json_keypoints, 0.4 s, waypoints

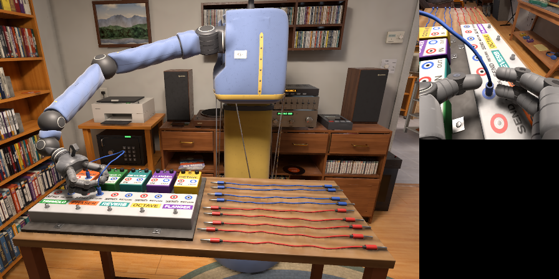R 801 -541 96, 26 87 -43, 96 -28 0, 19, tips 0 -22 159, 15 19 160, -15 21 160. Base. Camera 1541 -41 537, -94 -13 -33, -13 99 -1
{"arm": {"points": [770.0, -645.1, 147.6, 782.1, -535.8, 95.8, 819.5, -546.8, 95.9], "thumb": [0.0, -21.9, 158.9], "index": [15.2, 18.6, 159.8], "middle": [-15.2, 20.6, 160.2]}, "base": [0.0, 0.0, 0.000]}

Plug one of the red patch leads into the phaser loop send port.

{"arm": {"points": [765.8, -652.7, 318.7, 772.7, -558.5, 241.7, 814.1, -569.2, 244.2], "thumb": [0.0, -23.6, 158.2], "index": [15.2, 22.3, 160.2], "middle": [-15.2, 21.3, 160.4]}, "base": [0.1, 0.0, 0.000]}
